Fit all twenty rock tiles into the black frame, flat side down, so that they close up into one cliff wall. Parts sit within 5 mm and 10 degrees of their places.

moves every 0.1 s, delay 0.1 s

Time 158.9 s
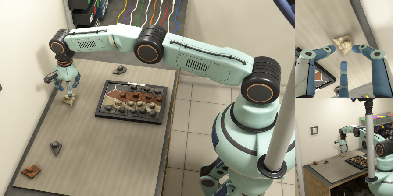C547 R419766508493600501467496594044t500470647i526515647m474515646e505688482

R498508501500500501500
R499504501
hold
hold
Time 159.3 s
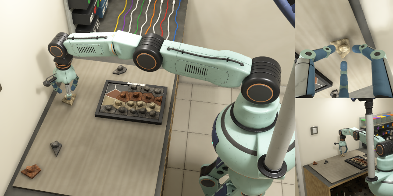C547 R418770508493600501465496594044t500470647i526515647m474515646e504694482

hold
R500505499t500505500i495497500m504498500
R501509499501499500500
R500514499t500505500m504498500
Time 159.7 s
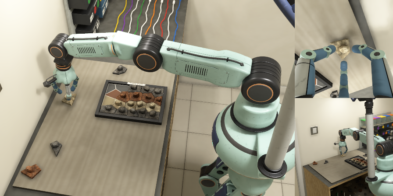C547 R418771508492600502465496594040t500472647i524514647m475514647e504694482

R500515499t500505500i495497500m504497500
R500513500t500505500i495497500m504497500
R499506501t500505500i495497500m504497500
Rt500505500i495497500m504498500
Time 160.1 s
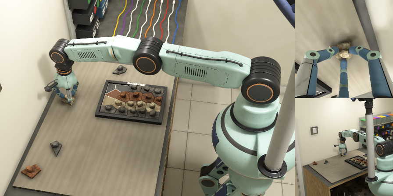C547 R417776508492600502464495593028t500478647i519511647m480511647e504697482

Rt500505500i499500499m504498500
Rt500505500m504498500
Rt500505500i500500499m504498500
Rt500501499i498499499m501499499
Rt500505497i491495496m507496496
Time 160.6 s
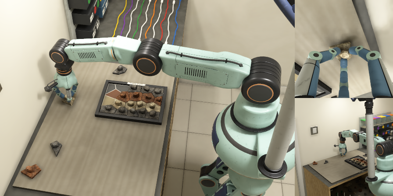C547 R417776508492600502464495593023t500483647i519511647m483510647e504698482

Rt500510495i485491493m513492493
Rt500513494i482489491m517490491
Ri483490491
hold
R500501500
R500497500
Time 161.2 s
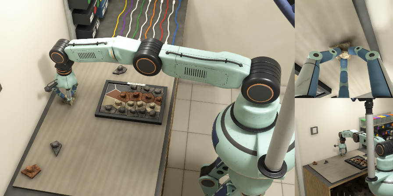C547 R417776508492600502464495593019t500484646i517510646m485509646e504699482

R500491500
R500479500t500508497i489494495m511494495
R501470500500499500500i489495495m512494494
R503473500500495499500t500509496m513493493
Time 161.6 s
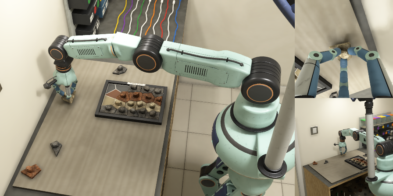C547 R417770508492600502464495593019t500484646i516509646m484509647e504695482

R506482500501488499500t500510495i487494494m515492492
R512491500501476499500t500511495i485493493m516491491
R517496499501466498500t500512494i485492492m517490490
R521499499502458497500
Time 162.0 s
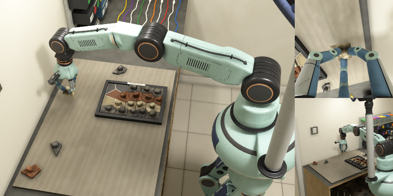C547 R421764508493600502441495580019t500484646i516509646m484509646e506682482

R522500499502454497500
R523499499501452497500
R523499498501453497500
R523500498500453497500
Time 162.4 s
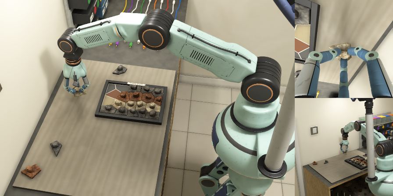C547 R431763507496600501403496525018t500484646i516509646m484509646e509670482

R523500499500452497500
R522500500500452498500
R522499499499453498500
R523499499499453497500
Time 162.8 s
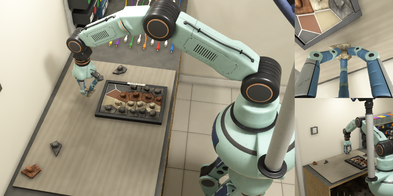C547 R441763507499600500411499455018t500484646i516509646m484509646e513661482

R522500499499453498500
R522500498498453498500i485493492
R523499498498452498500
R522499499498453498500
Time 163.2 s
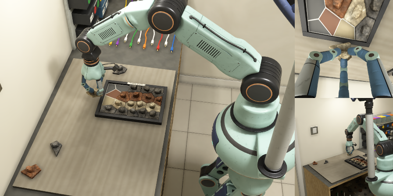C547 R451763506503600499462500408018t500484646i515509646m484509646e517654482

R522500499498455498500
R519500499497460498500
R515500500498468498500
R509502500499479499500
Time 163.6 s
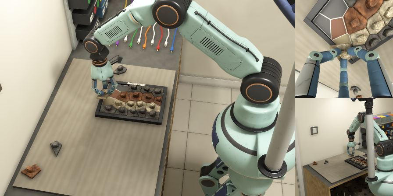C547 R459763506506600498523497403018t500484646i515509646m484509646e520649482

R504506499499491500500i486494493m517489490
R502512500499497500500
R501516500
R500513500
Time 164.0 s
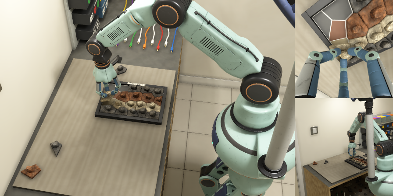C547 R461767506507600498537496407018t500484646i515510646m484509646e520649482

R499508500
hold
hold
hold
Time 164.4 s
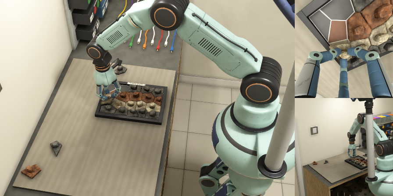C547 R461770506507600498537496407018t500484646i515510646m484509646e519651482

R501500500501499501500
R501501500502499504500
R502501500503499506500
R502501500503498506500
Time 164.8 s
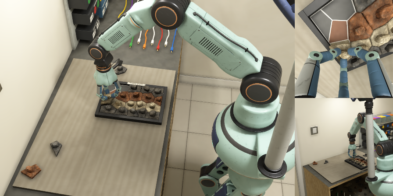C547 R461771506503600500538499407018t500484646i515510646m484509646e519650482

R501502500503498504500
R501504500
R500505500
R500505500
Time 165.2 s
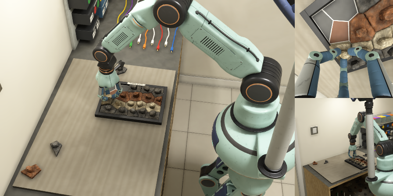C547 R462772506498600504540504408018t500484646i515510646m484509646e521648481

R500505499
R501504499
R501503499
R500502500t499511494m518490489
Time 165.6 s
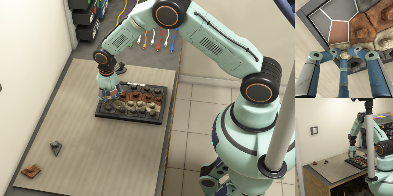C547 R462774505499600504540504408018t500484646i515510646m484509646e520649481

hold
R500501500
hold
R500500500t499511495i487493494
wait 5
Rt499510495i489494495m515491491
R500501500t500504498i495498498m507496497
Rt500499500i501500500m499500500
Rt500497500i502501500m498501500
R500497500t500495500i504502500m496502500
R499491500t500490500i508505500m493505500
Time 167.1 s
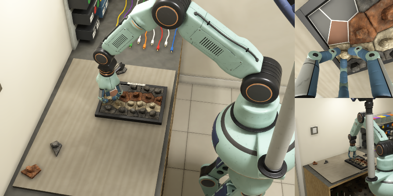C547 R462774505498600504540504408022t500482646i517510646m482509646e520649481

R499482500500500501500t500491500i507504500
R498477497500501501500
R492482489499503502500
R484491479499505503500
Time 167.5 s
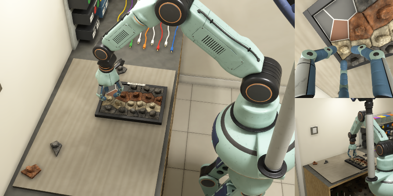C547 R461767505497600504539504408038t500473646i523514646m476514646e522645480

R473497466498508505500
R466500457497510506500t500500501
R464501452497511507500
R463500451497512508500
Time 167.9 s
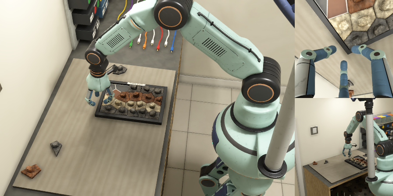C547 R450765491491600501528504404040t500472646i524514646m475514647e520646474

R462500450496512508500
R463500451495512508500
R462501451495512508500
R461500451495512508500
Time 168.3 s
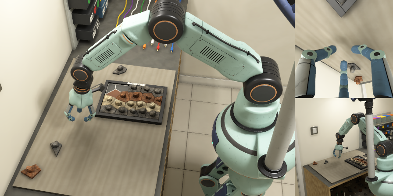C547 R434765470480598499510501400040t500472647i524514646m475514647e515650463

R462500450495511507500
R462500451494511507500
R462501450494511508500
R462501451494511508500
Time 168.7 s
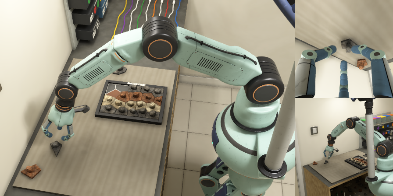C547 R416765448470595496492494400040t500472647i524514646m475514647e510659453

R462501451493511507500
R463501453493511507500
R470501461495509506500
R478501472496506505500
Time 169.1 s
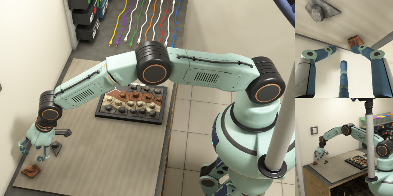C547 R400765427459591493477483404040t500472647i524514646m475514647e505674443

R487504484497503503500
R494508493
R498508499
R499504500500500501500
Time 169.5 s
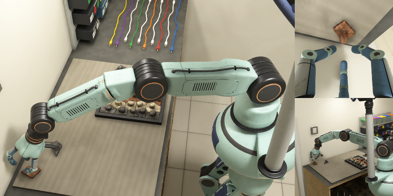C547 R393767418455589492472478407040t500472647i524514646m475514647e503685439

R500502501
R500501501
hold
hold
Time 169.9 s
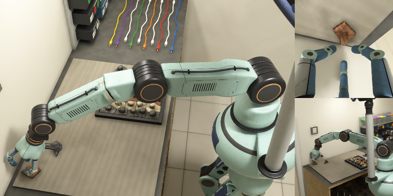C547 R393768419455589492472478407040t500472647i524514646m475514647e503686439

R497500499t500507500i496497501m505497500
R495501498t500511500i491494501m510494500
R494506498t500506500i491494500
R494511499499500500500t500506500i495497500m505497500
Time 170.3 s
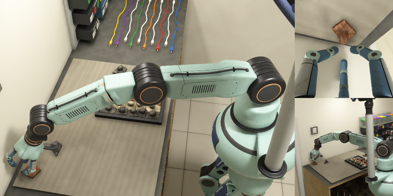C547 R392768418455589492472478407027t500480647i520511647m481511647e503688438

R496515499t500503499i497499499m502499499
R498516500t500507498i493496497m506497497
R501511500500500500500t500501500i498499500m501499500
R503505500500500498500
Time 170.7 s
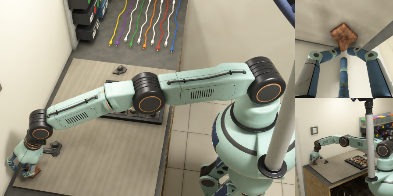C547 R390775418455589492472477407015t500485646i513508646m486508645e502698438

R508500501501500496500i502501501
R514500503502500493500
R518499504502500491500
R521501504502500489500
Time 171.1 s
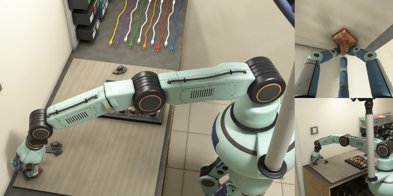C547 R395775419462592493471481406017t500483647i514508646m485508646e502697438

R521500504502500489500
R521500504502500489500
R522500504502500488500
R522500504502500488500
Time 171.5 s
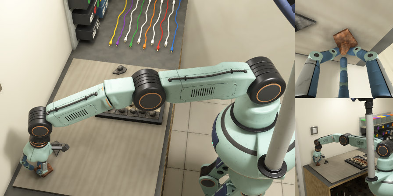C547 R404776420477597496468489406017t500483647i514509646m485508646e502695438

R518500504502500491500
R514500503502500493500
R509500502501500495500
hold
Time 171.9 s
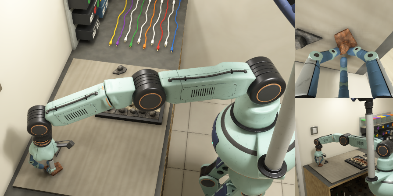C547 R412776422490599498467495406017t500483647i514509646m485508646e502695438

hold
R500500500
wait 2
R500496500t500494500i505503500m495503500
R500491500t500487500i512507500m488507500
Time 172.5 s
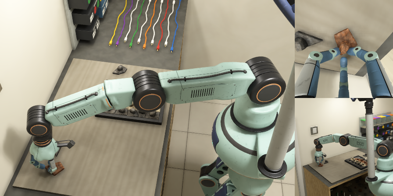C547 R412776422491600498467495406017t500483647i514508646m485508646e502696438

R501486500500502499500
R504485500500504498500m492505500
R508488500500509496500
R511494501500514495500
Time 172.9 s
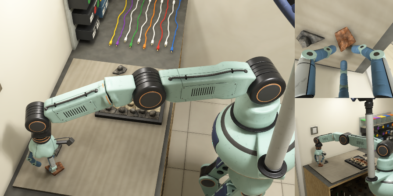C547 R413771422492600499464496407042t500471647i525515646m475514646e502692438

R510500501501512495500
R507500500501508497500
R504500500500504498500
hold
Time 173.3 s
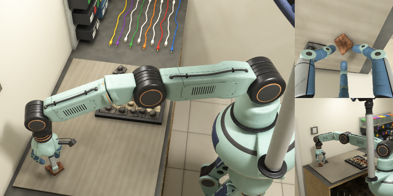C547 R417769422498600500449499414044t500470647i526515647m474515646e502690438

hold
hold
R500505500500501500500t500506500i496497500m504498500
R500509501
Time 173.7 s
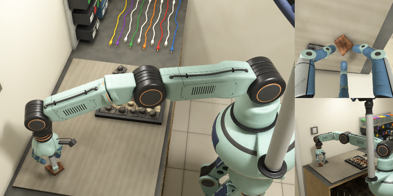C547 R417769422499600500448499414044t500470647i526515647m474515646e502691438

R500514501500501500500t500506500m504498500
R500516500t500506500i496498500m504498500
R500513500t500506500i496498500m504498500
R500506500t500506500i496498500m504498500
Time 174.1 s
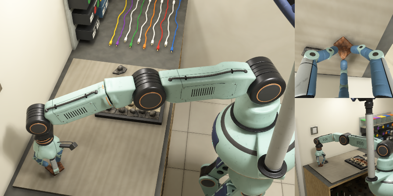C547 R417775422499600500447499415033t500477647i522513647m478513646e502695438

R500502500t500506500i496498500m504497500
Rt500506500i496498500m504497500
Rt500501499i496498500m504497500
Ri496498500m500500499
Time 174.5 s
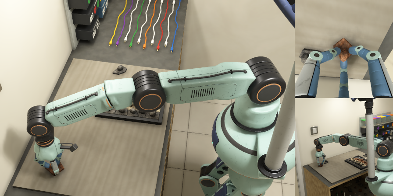C547 R418776423499600500447499415023t500483647i518510647m482511647e502696438

Rt500504498i497498499m503498498
Rt500510497i492495496m509495496
Rt500515494i487493492m516491492
Rt500511495i489494494m513493494
Ri489493494m512492494
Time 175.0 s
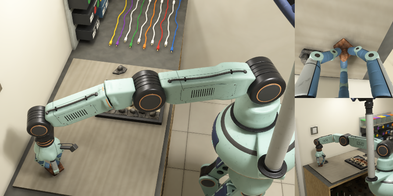C547 R418776422499600500447499415019t500485647i516509647m483510646e502696438

hold
R500499500t500509496
R500495500
R500490500
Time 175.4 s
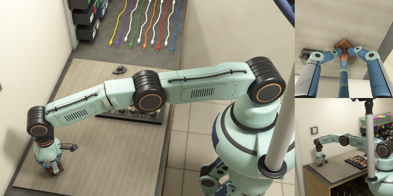C547 R418776422499600500447499415019t500486646i516510646m483510646e502696438

R500479500
R501471502
R503472507t500511495i488492493m514492493
R507481514500499500500t500512494i486491492m516491492
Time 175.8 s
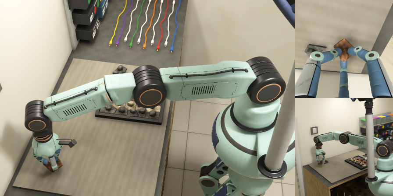C547 R417768423499600500447499415019t500486647i516510646m483510646e502689438

R514491528500498500500t500513494i485490491m517490491
R521497541500497500500
R526499551500496500500
R528499554500496500500
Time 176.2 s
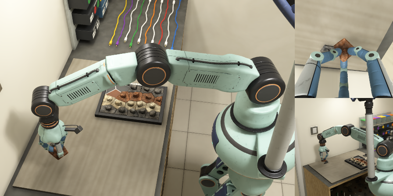C547 R423763434498600500449499414018t500486647i516509646m483510646e506671445

R529500556500496499500
R529500556500496499500
R528500556500496499500
R528499555500496499500
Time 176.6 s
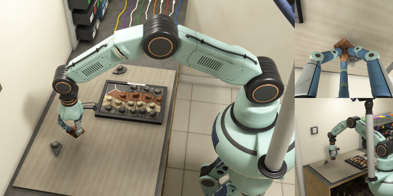C547 R436763458498600499455498411018t500486647i516509646m483510646e511656457

R528500556501496500500
R527500555501496500500
R528500556500495499500
R527499554500496499500
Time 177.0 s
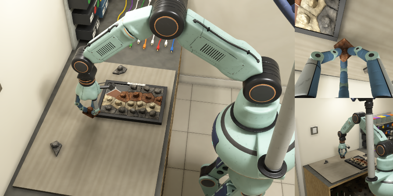C547 R448763483498600499460499408018t500486647i516509646m483510646e517648470

R527500556500496500500
R526500554501496500500
R523500546501497500500
R519500537500497500500
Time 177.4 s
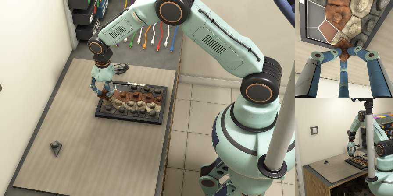C547 R460763506498600499466498406018t500486647i516509646m483510646e523645482

R512502523
R505506510
R501511503
R500515500
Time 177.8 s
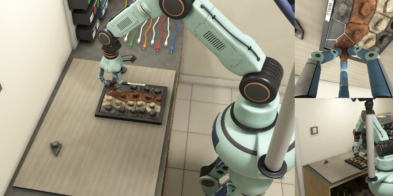C547 R466764517498600498469498405018t500486647i516509646m483510646e525645488

R500513500501500500500
R500508500
R500504499
hold
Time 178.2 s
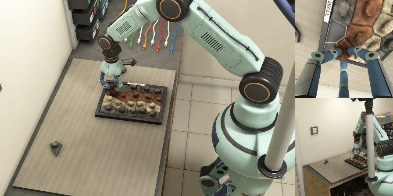C547 R466770518498600499469499405018t500486647i516509646m483510646e523648488

hold
hold
R500501500500499500500
R500503499502499500500
R500504499502499501500
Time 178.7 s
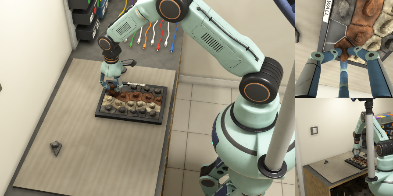C547 R466770517498600499470499405018t500486647i516509646m483510646e523648488

R500504500
R500505501
R500506500
R499504499
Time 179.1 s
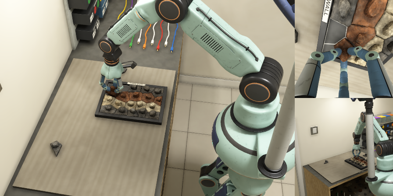C547 R466772517498600501470500404018t500486647i516509646m483510646e523649488

R499503497
R499503496
R500502497
R500502499
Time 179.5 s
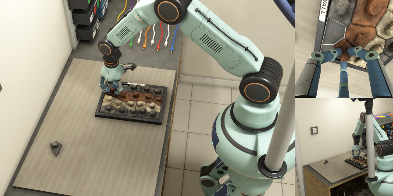C547 R465774516498600501470500404018t500486647i516509646m483510646e522650488

hold
R500500500
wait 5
Rm517491491
R500501500t500506497i493496496m508496496
Rt500499500i501500500m499500500
